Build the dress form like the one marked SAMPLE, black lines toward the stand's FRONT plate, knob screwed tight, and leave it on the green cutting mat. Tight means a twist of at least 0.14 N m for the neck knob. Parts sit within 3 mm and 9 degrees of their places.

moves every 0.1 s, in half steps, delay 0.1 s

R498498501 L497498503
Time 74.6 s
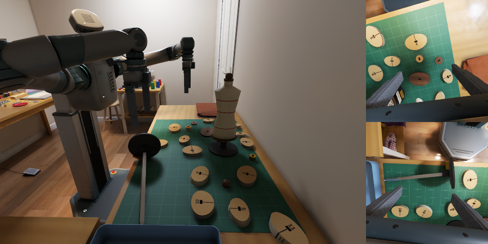C523 R459558409500600500514500599128e394504357 L507561531500600500514500599128e482508612

L493504504
L484514506
L469528508
R499498504 L455544510
L444554513
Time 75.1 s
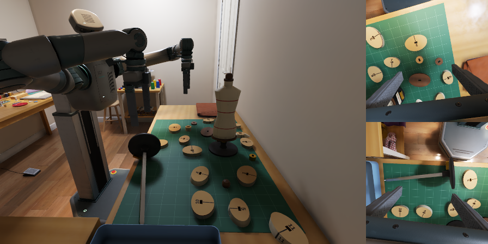C523 R459558409500600500514500599128e393504357 L505563532500600500514500599128e482509613

L438560513
L440554512
L451546511
L465530506
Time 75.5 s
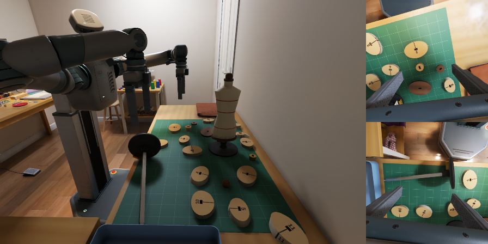C523 R459558409500600500514500599128e394504357 L497572533500600500514500599128e482514616

L480516505
hold
hold
L497500503
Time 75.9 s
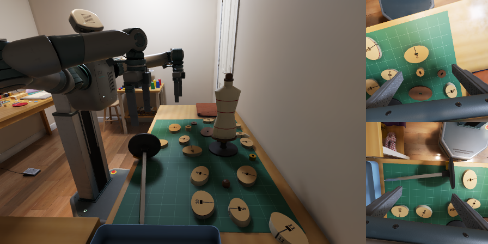C523 R459558409500600500514500599128e394504357 L492576534500600500514500599128e482516617

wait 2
R498492501 L499494502
R498478501e504482501 L499480502e501478498
R499460502e504462501 L499460502e501460498
R499442502e506446502 L498442501e501444498
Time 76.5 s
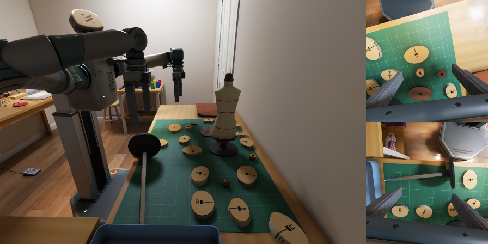C523 R460556409500600500514500599128e394501357 L492574534500600500514500599128e481513618

R497432503e506438502 L498434501e501440498
R497430503e506436502 L498432501e501438498
R497438503e504438501 L498438501e501442498
R499454502e504448501 L498454501e500452500
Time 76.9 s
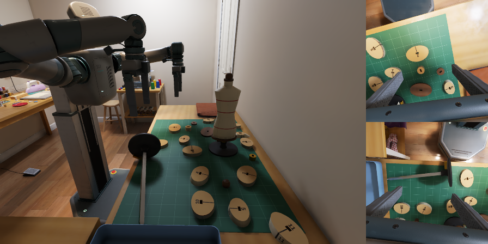C523 R459548409500600500514500599128e394494357 L492566534500600500514500599128e481506618

hold
hold
hold
hold
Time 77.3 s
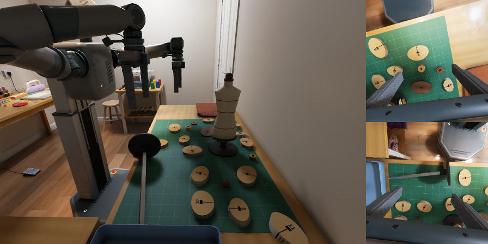C523 R460542409500600500514500599128e394488357 L492560534500600500514500599128e481500618

hold
hold
B503496500
B509487500
B517476500
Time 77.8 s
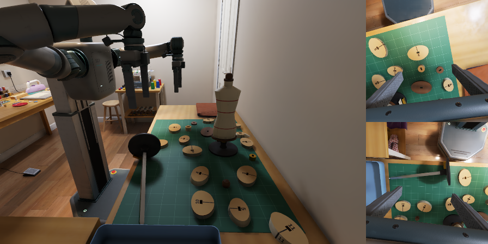C523 R460542409500600500514500599128e395488355 L493560533500600500514500599128e483500615

B524466501
R501504490 B530458501
B534452500
B536448500
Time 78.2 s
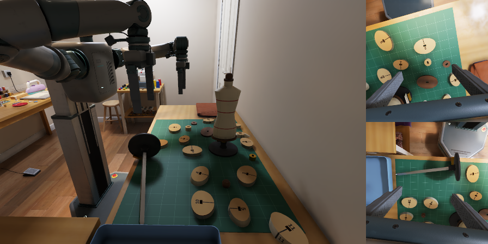C523 R468542395500600500514500599128e402488342 L500560519500600500514500599128e489500603

B536448501
B535449501
B533453500
L498498506 B529458500
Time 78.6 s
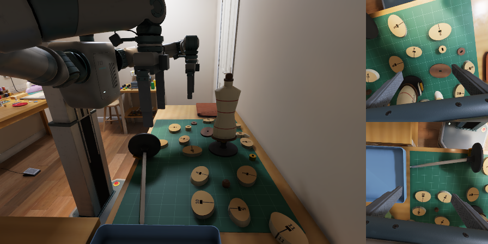C523 R481542367500600500514500599128e416488313 L514560492500600500514500599128e504500573

B524466500
B517476501
B510487500
hold
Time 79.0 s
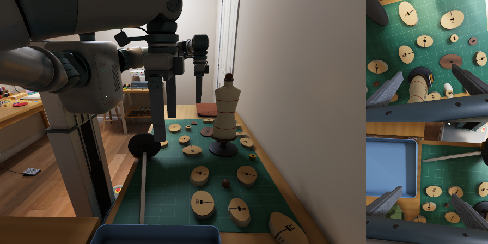C523 R488543353500600501514499599128e422488302 L521560478500600501514499599128e509500563

hold
hold
hold
hold
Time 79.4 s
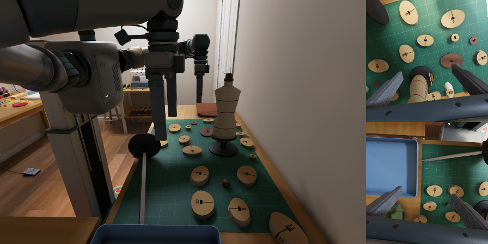C523 R488541354500600500514500599128e423488301 L521560478500600500514500599128e510500562

hold
hold
hold
R492508512497504503480 L502508515499494502496
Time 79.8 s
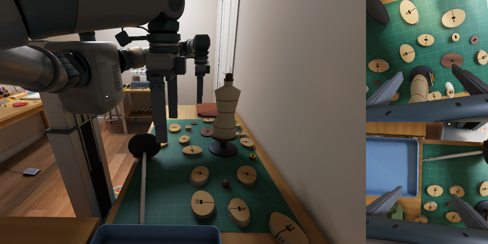C523 R489542353500600500514500599128e423488301 L521560477500600500514500599128e510500561

R488522521496510507460 L505518524501488504492
R481544538494520515461 L509534542502478509500
R474560555492528521471 L508544557500468513496
R468572568492534527500 L504550566499460516500
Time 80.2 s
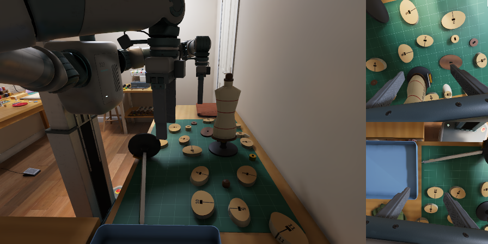C523 R487545355496600499519502598087e425487301 L522562480498600500509500600120e509501564

R464576573492538529480e583496530 L501552567499454518496
R465576571493540531500e584498533 L499552562498452520500
R466572567495542532500 L501550554496452520500
R469566564497542530500 L501548548496452520500
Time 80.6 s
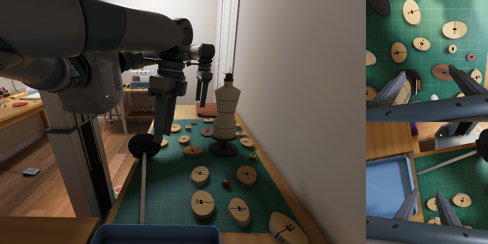C523 R482559367479598496539513591046e440487307 L522572491487599497482500598112e504509575

R469562562497542530500 L504548543494452519500
R470558560499542531500 L508548538492452519500
R472554559500544529500 L509548534492452519500
R474552559502544530500 L512546531491452518500
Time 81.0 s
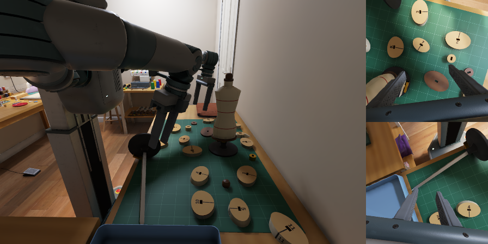C523 R477568375464593500554521582046e448489311 L523579497479597490460500592112e500514580

R474552559504544528500e541534518 L515548527489452518500
R474552559504544528500 L520548525487452515500e470528539
R476552560507544527500 L522552525487452515500e471528535
R476552562507544527500 L526554524487452515500e472532531
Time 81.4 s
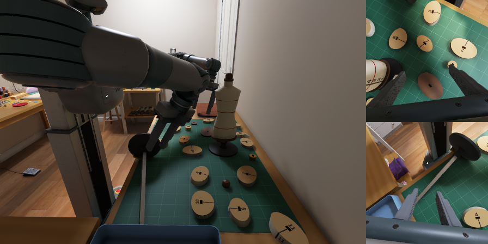C523 R473576384450586511567531567046e455495314 L525587502473594478437500578112e495519587

R478552562509544526500 L531556524485450514500
R477554566509546526500 L536562521484450512500
R476556568510546524500 L538566521482452511500
R475560572510546524500 L540570520483454510500
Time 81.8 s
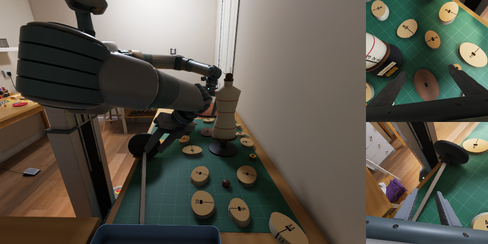C523 R470585394442577526576540551046e458502315 L530596505474589464419500558112e490525592

R474562574512546522500 L541570518483456508500
R474562576512544522500e501562498 L533564514488464505500
R472560573511542520500 L522552509491472504500
R474550561510536515500 L512532503
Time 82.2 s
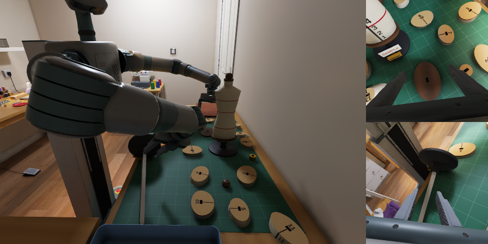C523 R465595405442568545581548533046e458512314 L536607508480584450407500537112e486532595

R476538547509528511500
R483522528
hold
hold
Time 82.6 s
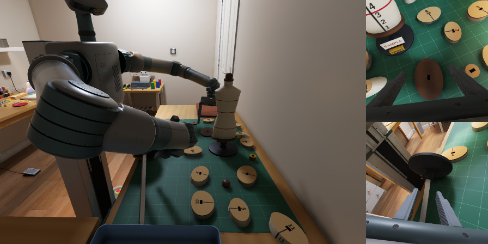C523 R461602414445561558582553522046e456520313 L538611509483583447405500531112e485534596

R498500501500502500500
hold
hold
hold
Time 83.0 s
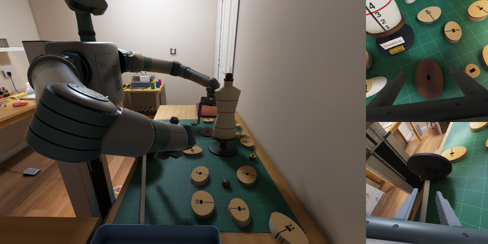C523 R461602415446560558582553521046e456520313 L538611509483583447405500531112e485534596

hold
L498496499
R496498499
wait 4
R489510509499500502500
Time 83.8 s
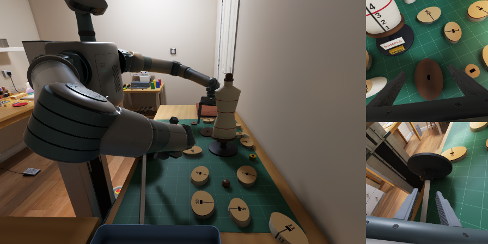C523 R461602414446560558582553521046e456520313 L538611509483583447405500531112e485534596

R479522521
R467536534
R460544543499498502500
R458544544
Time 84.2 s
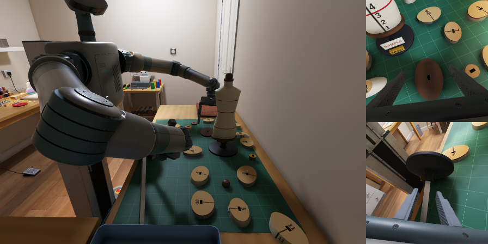C523 R458606418445560558581554521046e457522314 L538611509483583447405500531112e485534596

R461542541
R467532534
R476524524
R485514514 L496496499
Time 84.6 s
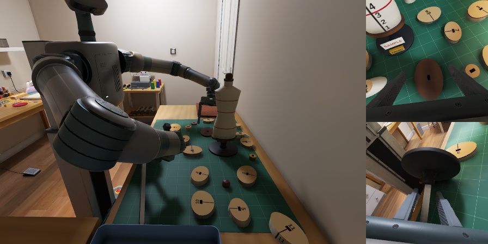C523 R452612424444560558581555521046e461527318 L538611509483583447405500531112e485534596

hold
hold
R498500501500502500460
R498498499500500500460
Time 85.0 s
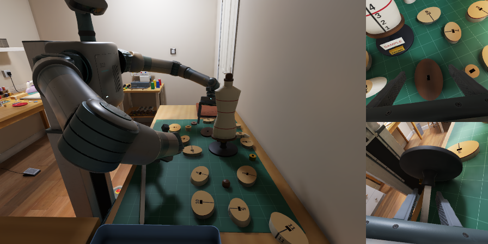C523 R451614425444560558581555521045e462529319 L538611509483583447405500531112e485534596

R498498499500500500468
hold
hold
R499496502494500498500e516484511
R498490506486500498500
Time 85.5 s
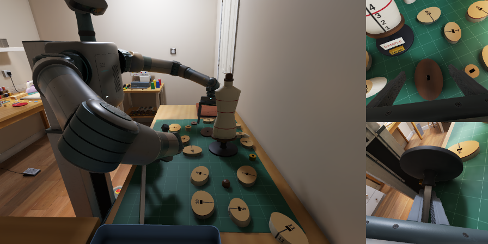C523 R451614425444560558581555521016e462529319 L538611509483583447405500531112e485534596

R497486510478500498500
R498480514470502497500e550448535 L498500501
R498476520464502496500e559444546
R498472527456502495500e576436568
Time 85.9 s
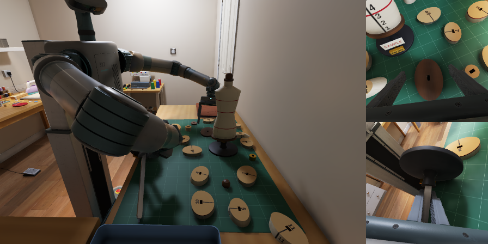C523 R450612427445568549581557513016e469521324 L538611509483583447405500531112e485534596

R499470531452500494500e589430586
R498470535450500494500e591438603
R497474539448500493500e593436617
R496476541448500491500e592432635
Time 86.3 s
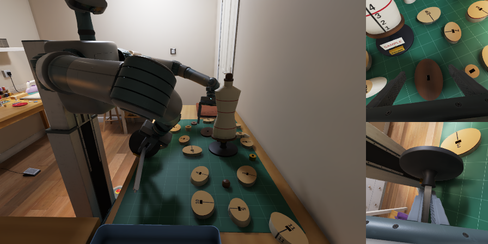C523 R450607431447581527583555498016e483510340 L538611509483583447405500531112e485534596

R496480541450500492500e586432654
R496484543450500492500
R496488543450500492500
R495490544450500492500
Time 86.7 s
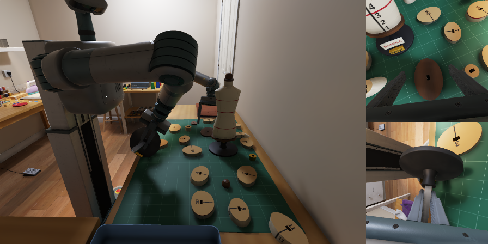C523 R449604436450587505585550484016e493502359 L538611509483583447405500531112e485534596

R495494544450500492500
R495498544450500492500
R496502543450500492500
R496498541450500492500
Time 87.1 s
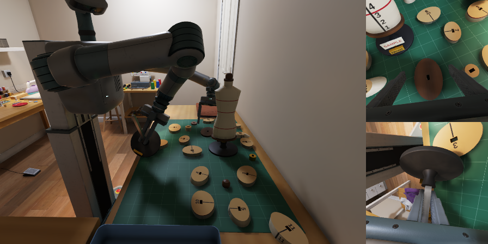C523 R448603444454586477587538469016e500494395 L538611509483583447405500531112e485534596

R498470529454502493500
R501438517460508495500
R509426511471522500500e489452532
R520436510483536501500
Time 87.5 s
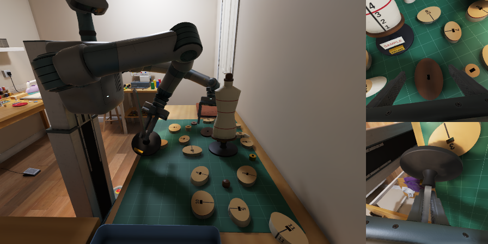C523 R448599448457580459587526459016e500493412 L538611509483583447405500531112e485534596

R532452511489546503500
R541466510491550502500
R542474506491552502500
R541480504493552502500 L498498499
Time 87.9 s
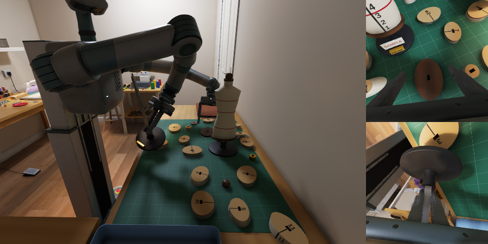C523 R453593450447577465574523437016e499488409 L538611509483583447405500531112e485534596

R538484499493552504500
R535484496494550505500
R524488495495536503500
hold
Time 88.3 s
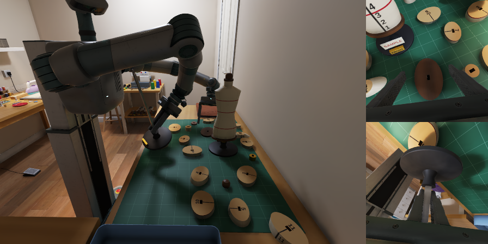C523 R460592450436574479551521417016e499489396 L538611509483583447405500531112e484534596

R504490501
R499490502502502501500
hold
hold
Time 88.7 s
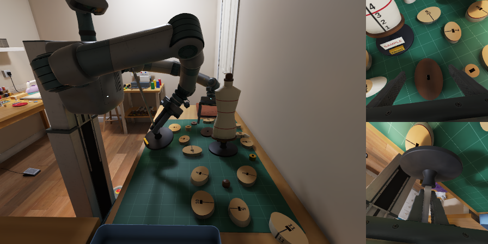C523 R460592450436574481549521415016e499489395 L538611509483583447405500531112e484534596

R510490495499516502500
R519488493497532503500
R526486489494546505500
R527486487494552505500
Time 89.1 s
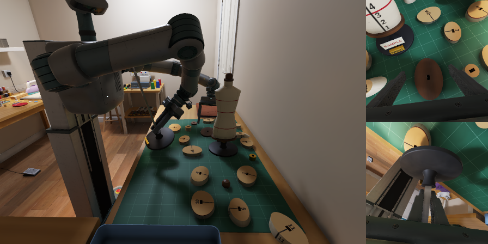C523 R462591449433573487540520410016e499489393 L538611509483583447405500531112e484534596

R523486484494552507500
R522486483496552507500e485502429
R520486483496552507500e482504426
R520486483496552507500e479516415
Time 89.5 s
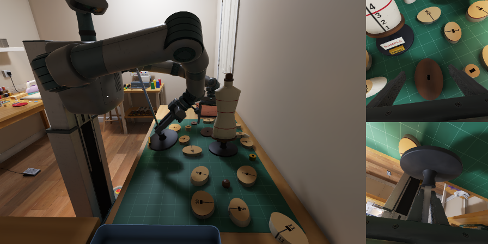C523 R466591447429570504512517402016e498490381 L538611509483583447405500531112e484534596

R518486482498552508500e474528403
R516486480498552508500e469528399
R515486477500552508500e464520402
R515486477500552508500e460524403
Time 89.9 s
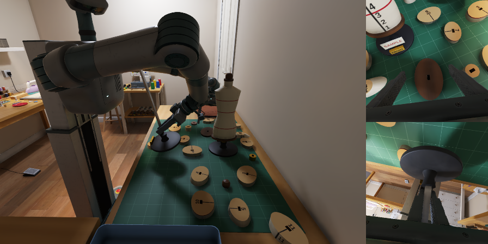C523 R469590444431568525479515403016e493493362 L538611509483583447405500531112e484534596

R513486477500552508500e453530397
R513486477500552508500
R511486476500554508500
R512488474502554509500
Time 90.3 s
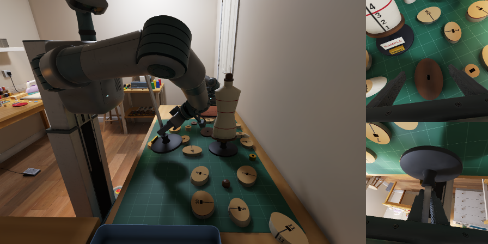C523 R472589441438565544451512414016e486496347 L538611509483583447405500531112e484533596

R510488474502552509500e435524408
R510488472502552507500e427524406
R508488471502552507500e426520412
R509488469504552507500e419524412
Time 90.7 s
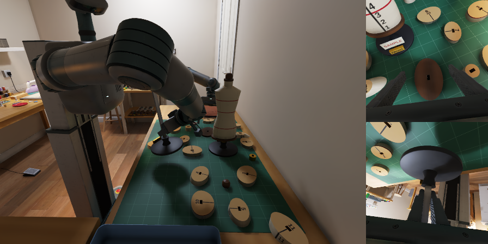C523 R474589437451563561428510432016e476499332 L538611509483583447405500531112e484534596

R509490469504552507500e415526413
R508492467504552507500e415524421
R506492466504552507500
R504494464504552507500
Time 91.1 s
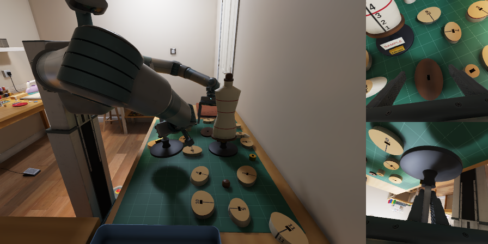C523 R475589433466560572412508453016e466502322 L538611509483583447405500531112e484534596

R505496462504552507500
R505496460505552506500
R504498459507552506500
R502502459507552506500
